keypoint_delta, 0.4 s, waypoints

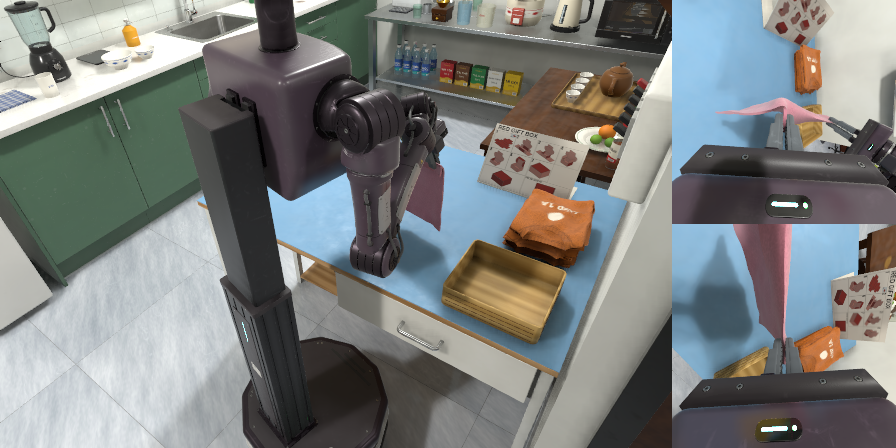R 224 656 1044, 32 90 29, 68 -43 59, 4. L 72 637 1219, 74 64 -20, 47 -70 -54, 3. Base. Camera 1739, -4 63 77, 100 6 0

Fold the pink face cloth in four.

R496499500504497502498501497 L496499500498503502502497498 B458551514
